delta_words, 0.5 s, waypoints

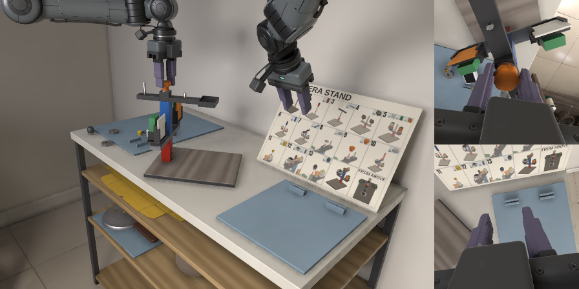R 207 234 810, 38 85 37, 69 0 -72, 43. L -147 236 1017, 0 100 0, -63 0 -77, 34. Base. Camera 511, 2 39 92, 100 -4 0

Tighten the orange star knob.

R left 1 away 1 L left 1 away 1 cw 45 close 10 B500500500
